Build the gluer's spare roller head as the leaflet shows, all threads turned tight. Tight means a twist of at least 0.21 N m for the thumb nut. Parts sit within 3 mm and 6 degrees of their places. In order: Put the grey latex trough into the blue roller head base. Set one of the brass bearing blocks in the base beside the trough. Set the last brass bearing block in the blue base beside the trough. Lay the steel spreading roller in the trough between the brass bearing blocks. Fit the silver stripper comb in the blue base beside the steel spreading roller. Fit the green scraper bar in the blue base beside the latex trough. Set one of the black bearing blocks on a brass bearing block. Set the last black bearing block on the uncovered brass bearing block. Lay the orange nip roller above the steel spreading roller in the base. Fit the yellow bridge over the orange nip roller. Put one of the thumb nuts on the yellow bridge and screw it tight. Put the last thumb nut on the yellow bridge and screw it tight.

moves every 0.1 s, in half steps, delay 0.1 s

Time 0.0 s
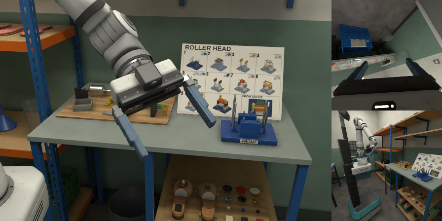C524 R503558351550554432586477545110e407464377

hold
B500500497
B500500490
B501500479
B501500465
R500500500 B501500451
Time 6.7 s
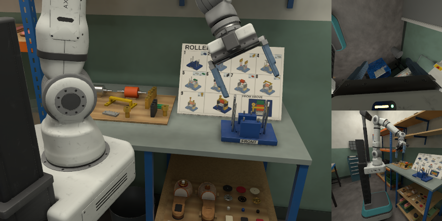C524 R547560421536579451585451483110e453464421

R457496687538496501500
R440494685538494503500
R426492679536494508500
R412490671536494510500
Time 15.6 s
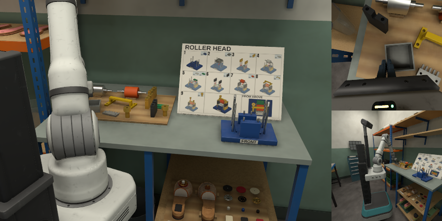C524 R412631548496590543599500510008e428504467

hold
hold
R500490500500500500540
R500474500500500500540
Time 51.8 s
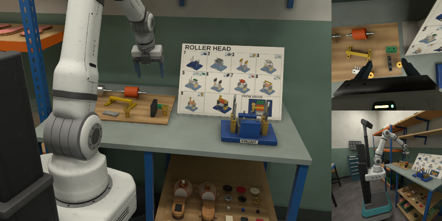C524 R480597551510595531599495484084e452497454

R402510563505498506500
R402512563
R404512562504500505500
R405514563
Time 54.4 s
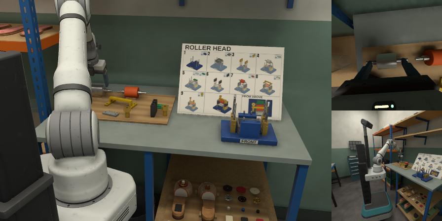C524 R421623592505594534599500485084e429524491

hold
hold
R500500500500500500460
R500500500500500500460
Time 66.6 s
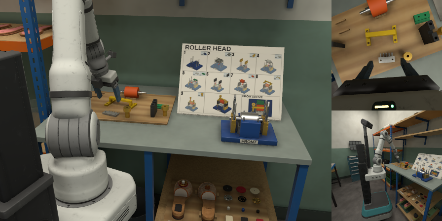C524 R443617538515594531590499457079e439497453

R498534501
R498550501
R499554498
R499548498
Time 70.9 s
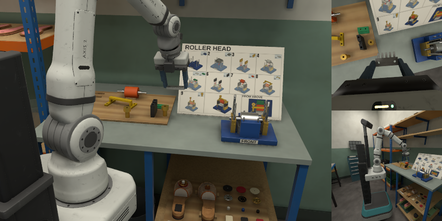C524 R514593509517595524595490470065e454491431

R607488458498494494500
R606492461499494498500
R606494461500494500500
R603498461502492503500
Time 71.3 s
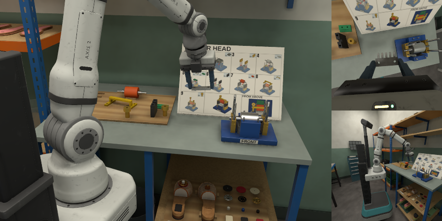C524 R535591500518595524596488474065e462493433

R603500461506492505500
R603502461508492507500
R602504462507492510500
R598508463509492511500
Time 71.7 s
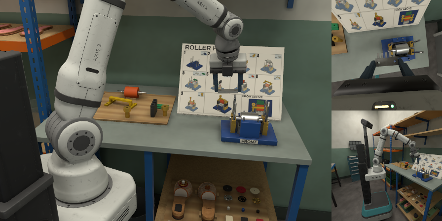C524 R554591493514595528597492479065e473496434

R581528471509494508500
R557548479506496505500
R528564491
R510568497
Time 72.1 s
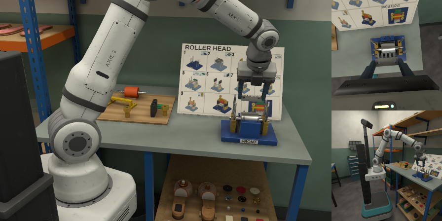C524 R571597486506594534599500484065e488503435

R499556498
R497536500
R499518498
R500506500
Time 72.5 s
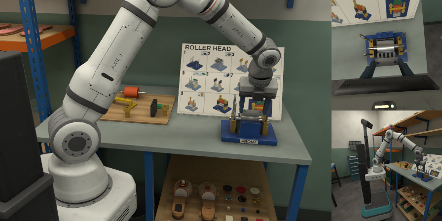C524 R572609486506594534599500484065e494506437

hold
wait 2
R500500500
R500504500
R498508501498500501500
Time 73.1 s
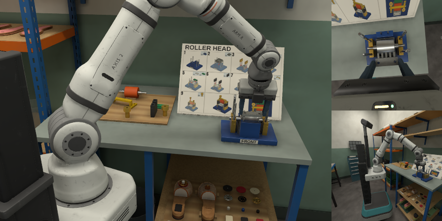C524 R572609486506594534599500484065e494507437

R498512501
R498510501
R500510500
R500510500
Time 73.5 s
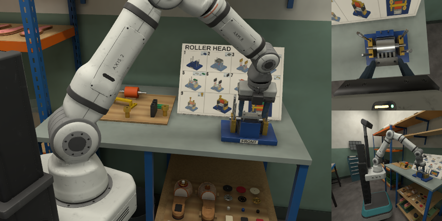C524 R572611486505594534599500484065e495507437

R500510500
R500510500
R500510500
R500510500
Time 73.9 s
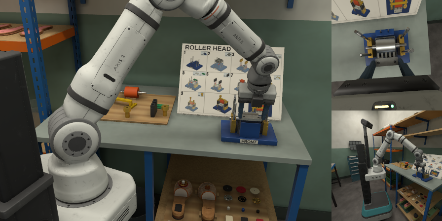C524 R572613486505594534599500484065e496508438

R500508500
hold
hold
R500500500500500500510
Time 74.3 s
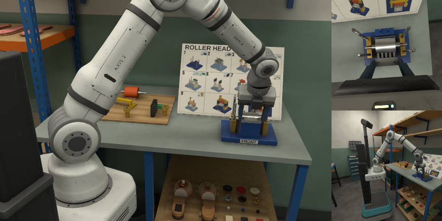C524 R572615486505594534599500484065e496508438

hold
hold
hold
hold
R500484500
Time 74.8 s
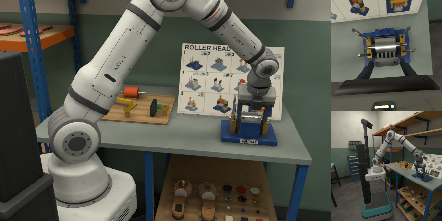C524 R572615486505594534599500484075e496508438

R500462500
R500436500
R500420500
R494412502499500498500
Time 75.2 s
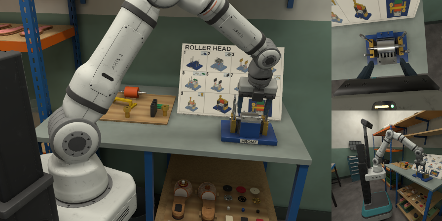C524 R572603486505594534599500484075e492505436

R483414508498500497503
R459442522494502492500
R431478538492506486500
R410506547489506483500
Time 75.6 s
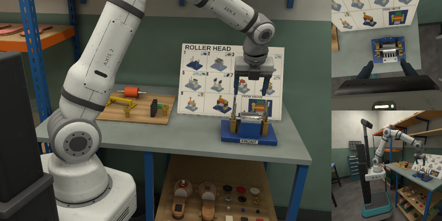C524 R564591490511595530598494482078e480499435

R405514548489506483500
R405516548490504487500
R404516549494504492500
R401516549498504497500
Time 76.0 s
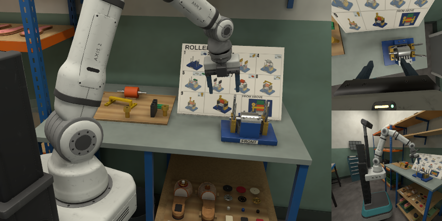C524 R544595501522595523596483479078e467495437

R400514547
R400514547504502505500
R398514548503502508500
R402516553505502509500
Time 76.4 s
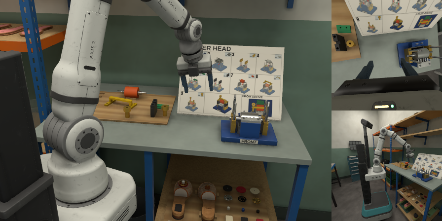C524 R526597509521595523596484477078e461493437

R405516560506500508500
R415520570507500510500
R427522582507500510500
R441526594506502508500
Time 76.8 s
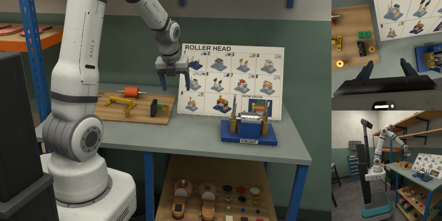C524 R506601525516595527597491476078e457494443

R450528599506502508500
R461528603506500508500
R468528603506500508500
R476532590506500508500
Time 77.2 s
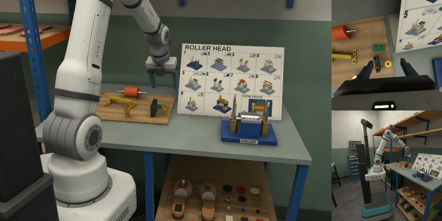C524 R497607546511595530597497474078e459500458

R480540569506500505500
R489540541
R495532519
R501518504
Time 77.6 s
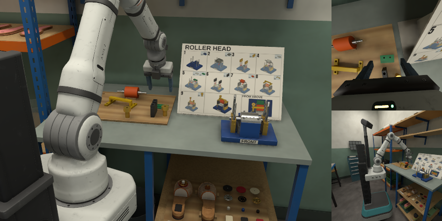C524 R495615556509594533597499474078e461505467

R502508499
hold
hold
R500516497
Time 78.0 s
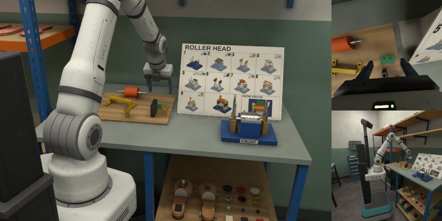C524 R495616556509594533597500474078e461506467

R501534494
R501550494
R502552499
R500548500
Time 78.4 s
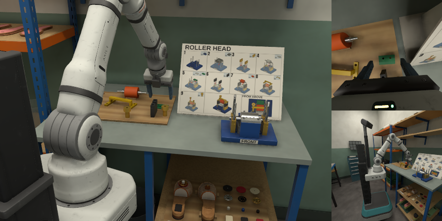C524 R495624556509594533597500475078e463508470

R500540500
R499530498
R499522498
hold
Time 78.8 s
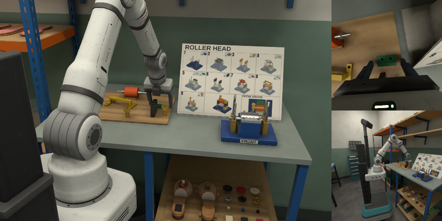C524 R495632556509594533597500474078e464511474

hold
hold
R500500500500502500460
R500500500500502500460
R500500500500500500460
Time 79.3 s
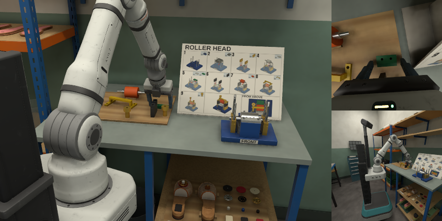C524 R495632556509594533596500474072e464512475

R500498500500500500460
R500500500500500500460
R500500500500500500490
R500500500500500500490
R500500500500500500490
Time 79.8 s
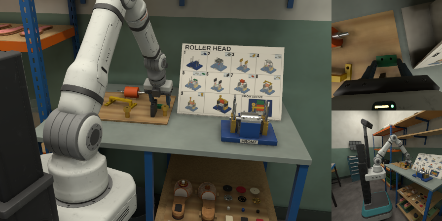C524 R495632556509594533597500474059e464512475

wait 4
R500480500
R500458500
R502428499
R504410495
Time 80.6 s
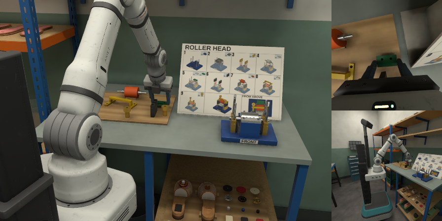C524 R495625556509594533597500474059e463508471

R519406478499500498500
R537414459498498497500
R555432440496498495500
R566448429494498492500
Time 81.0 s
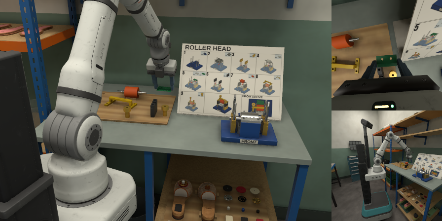C524 R500609550511594533597498475059e461503462

R574460425494500492500
R579462429495500491500
R587466436495498491500
R592468442494498492500
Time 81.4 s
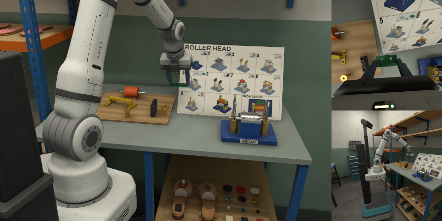C524 R515600535516594529597492475059e462498451

R598470450494498492500
R601474455497498492500
R601478457498498494500
R603480461498498497500
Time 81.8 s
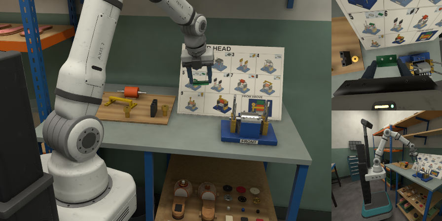C524 R538594523520594527597486478059e469498446

R602484462500498500500
R603490463502496503500
R603496463505496509500
R600502466508494514500
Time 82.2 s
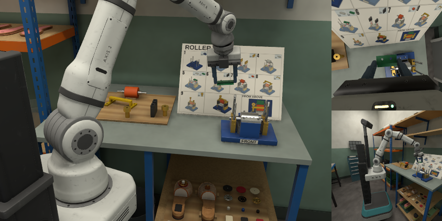C524 R559591515516595528597489480059e480502446

R592514469509494515500
R580526473508494514500
R552550483505498509500
R524570492502500503500
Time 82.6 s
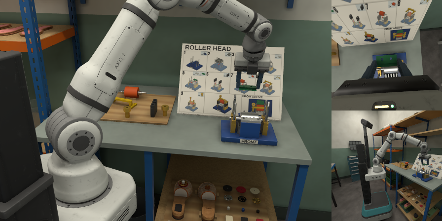C524 R575597509505594534599500484059e495510447

R503576498
R499572498
R499556498
R498538501
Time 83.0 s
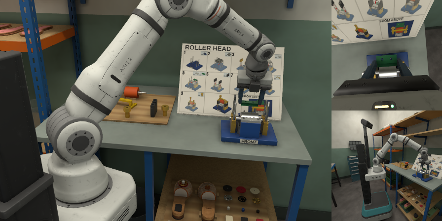C524 R576610509505594534599500484059e499514448

R498516501
hold
hold
R499500498
R500504497
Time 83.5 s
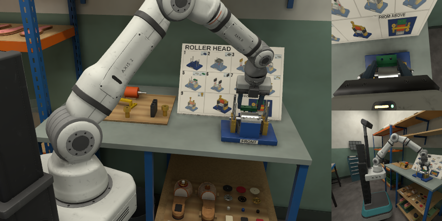C524 R576614509506594534599500483059e500515449

R500508497
R502512499
R500512500
R500510500
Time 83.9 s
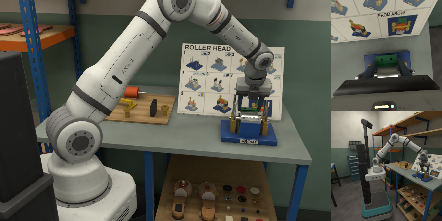C524 R576616509506594534599500483059e501516450

R499508498
R499510498
R500510500
R500510500
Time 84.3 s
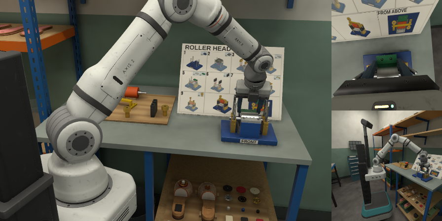C524 R576618508506594534599500484059e501516450

R500510500
R500508500
hold
hold
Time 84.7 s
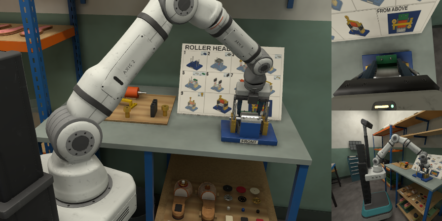C524 R576619508506594534599500484059e502517450

R500502500500500500510
hold
hold
hold
R499488498
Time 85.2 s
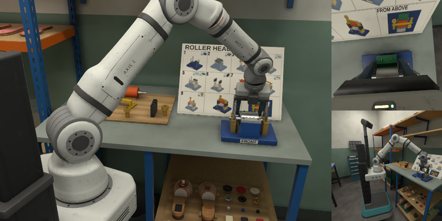C524 R576620509506594534599500484069e502517450

R500468500
R500444500
R500424500
R500412500
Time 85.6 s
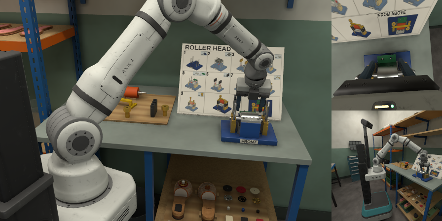C524 R576612508506594534599500483069e499514448

R500406500
R486416505499500498460
R460438513497500492500
R431466523493502488500
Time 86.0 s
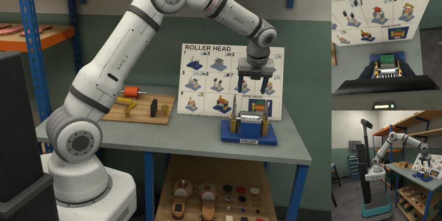C524 R574594509507594534599499483061e491508446

R411494528489502483500
R402514533489502483500
R397518534492502486500
R397518534497502492500
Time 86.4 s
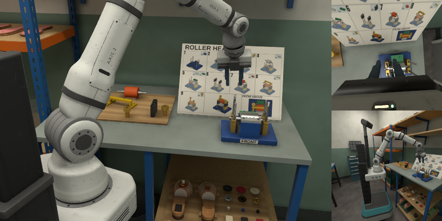C524 R558593514517595528598488482029e480502446

R397516534
R396518535
R393516535501498504500
R393518535502498506500
